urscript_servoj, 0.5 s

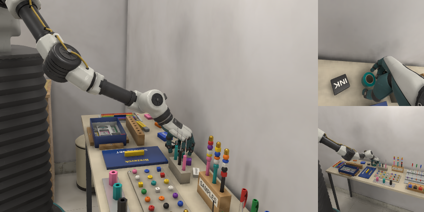R joints -6 50 58 30 -32 57, 319 -707 20, 14 7 -99, 48 -88 0, 36, tips 14 12 124, 15 82 125, 6 43 74, -10 40 66, -22 39 60. Torso joints 433. Base. Camera -505 -1279 494, 74 61 -29, 65 -76 5
servoj([-0.1113, 0.8766, 1.0174, 0.5252, -0.5529, 0.9953])
rq_move(160)
set_thumb([0.014, 0.012, 0.124])
set_index([0.015, 0.082, 0.125])
set_middle([0.006, 0.043, 0.074])
set_ring([-0.010, 0.040, 0.066])
set_little([-0.022, 0.039, 0.060])
set_torso([0.433])
set_base([0.000, 0.000, 0.0000])

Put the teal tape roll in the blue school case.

servoj([-0.1131, 0.8806, 1.0166, 0.5474, -0.5449, 0.9653])
rq_move(209)
set_thumb([0.014, 0.025, 0.124])
set_index([0.015, 0.070, 0.125])
set_middle([0.006, 0.044, 0.074])
set_little([-0.021, 0.039, 0.060])
set_base([0.000, 0.000, -0.0001])
